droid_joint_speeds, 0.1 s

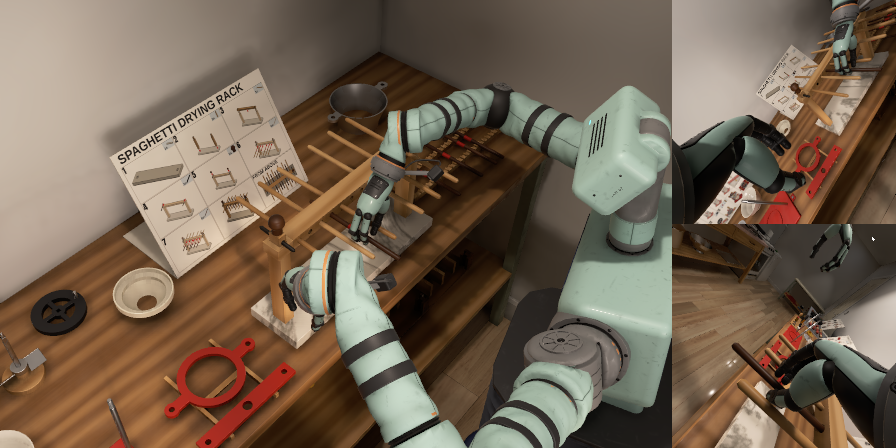R joints 84 44 -52 103 111 -75 19, 474 26 246, 2 11 -99, 23 97 11, 18, tips 12 24 105, 18 55 105, 3 55 106. L joints 79 104 -39 109 140 -90 31, 440 332 386, 0 0 -100, -87 50 0, 35, tips 12 -16 105, 18 -63 105, 4 -63 105. Torso joints 222. Base. Camera 115 905 1250, 30 -63 -72, -90 -44 1

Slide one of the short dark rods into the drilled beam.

[0.04, 0.04, -0.11, 0.50, -0.30, 0.09, 0.54, 0.78, 0.000, 0.000, 0.000, 0.000, 0.000, 0.000, 0.000, 0.000, 0.000, 0.00, -0.01, 0.00, -0.01, 0.00, -0.01, 0.00, 0.57, 0.000, 0.000, 0.000, 0.000, 0.000, 0.000, 0.000, 0.000, 0.000, 0.000, 0.000, 0.000, 0.00]
